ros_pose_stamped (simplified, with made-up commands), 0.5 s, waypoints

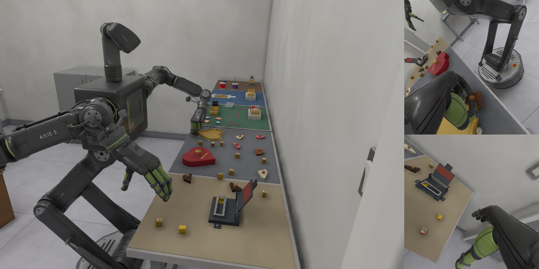R 287 -422 203, 0 -1 -100, 100 -1 0, 96, tips 15 -12 123, 21 106 124, 4 106 125, -13 107 122, -28 104 102. L 267 449 15, 1 -1 -100, 23 97 0, 2, tips 18 -34 106, 19 -57 108, 7 -44 67, -10 -40 59, -21 -40 54. Base. Camera 513 -1000 611, -13 92 -38, 99 15 3
right_pose: {position: {x: 0.2873, y: -0.4216, z: 0.2031}, orientation: {x: 0.710, y: 0.704, z: -0.002, w: 0.003}}
right_gripper: {position: 0.0960}
right_thumb: {thumb_x: 0.0149, thumb_y: -0.0121, thumb_z: 0.1231}
right_index: {index_x: 0.0211, index_y: 0.1057, index_z: 0.1242}
right_middle: {middle_x: 0.0040, middle_y: 0.1063, middle_z: 0.1253}
right_ring: {ring_x: -0.0125, ring_y: 0.1067, ring_z: 0.1216}
right_little: {little_x: -0.0281, little_y: 0.1044, little_z: 0.1022}
left_pose: {position: {x: 0.2665, y: 0.4485, z: 0.0154}, orientation: {x: 0.113, y: 0.994, z: -0.002, w: 0.004}}
left_gripper: {position: 0.0017}
left_thumb: {thumb_x: 0.0177, thumb_y: -0.0338, thumb_z: 0.1060}
left_index: {index_x: 0.0186, index_y: -0.0574, index_z: 0.1081}
left_middle: {middle_x: 0.0066, middle_y: -0.0436, middle_z: 0.0673}
left_ring: {ring_x: -0.0097, ring_y: -0.0404, ring_z: 0.0593}
left_little: {little_x: -0.0212, little_y: -0.0399, little_z: 0.0538}
base: {forward: 0.0000, left: 0.0000, turn_left: 0.000}

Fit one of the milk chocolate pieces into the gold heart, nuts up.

right_pose: {position: {x: 0.2872, y: -0.4216, z: 0.2032}, orientation: {x: 0.710, y: 0.704, z: -0.001, w: 0.003}}
right_thumb: {thumb_x: 0.0149, thumb_y: -0.0120, thumb_z: 0.1231}
left_pose: {position: {x: 0.2960, y: 0.4743, z: 0.0452}, orientation: {x: -0.123, y: 0.992, z: -0.003, w: 0.002}}
left_gripper: {position: 0.0002}
left_thumb: {thumb_x: 0.0178, thumb_y: -0.0387, thumb_z: 0.1037}
left_index: {index_x: 0.0196, index_y: -0.0516, index_z: 0.1052}
left_middle: {middle_x: 0.0066, middle_y: -0.0446, middle_z: 0.0627}
left_ring: {ring_x: -0.0106, ring_y: -0.0422, ring_z: 0.0556}
left_little: {little_x: -0.0213, little_y: -0.0409, little_z: 0.0518}
base: {forward: -0.0002, left: 0.0002, turn_left: 0.000}
